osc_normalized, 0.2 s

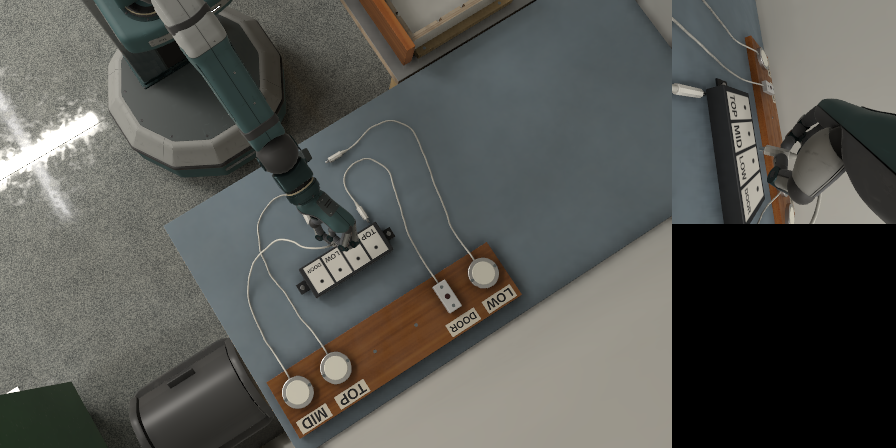R 761 30 88, 48 -34 -81, 81 53 26, 1, tips 18 36 106, 19 58 107, 6 45 63. Camera 898 -62 1394, -13 9 -99, 55 83 0

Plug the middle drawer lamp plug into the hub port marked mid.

[0.098, 0.049, -0.006, -0.191, -0.029, 0.132, 1.00, 0.000, 0.000, 0.000, 0.000, 0.000, 0.000, 0.000, 0.000, 0.000]
